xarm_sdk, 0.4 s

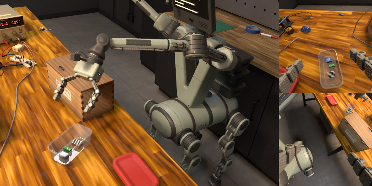R 307 -103 371, 40 50 -77, 81 -58 4, 116. L 861 250 184, 67 37 -64, 48 -88 0, 116. Camera 1111 1020 752, -47 -70 -54, -85 53 5
right.set_servo_cartesian([306.7, -102.7, 370.7, 177.0, -39.8, 56.5])
right.set_gripper_position(850)
left.set_servo_cartesian([860.6, 250.4, 184.3, 179.7, -50.3, 29.1])
left.set_gripper_position(850)

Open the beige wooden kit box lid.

right.set_servo_cartesian([306.8, -102.6, 370.6, 177.0, -39.8, 56.4])
left.set_servo_cartesian([869.9, 253.7, 117.0, 179.7, -50.2, 29.0])
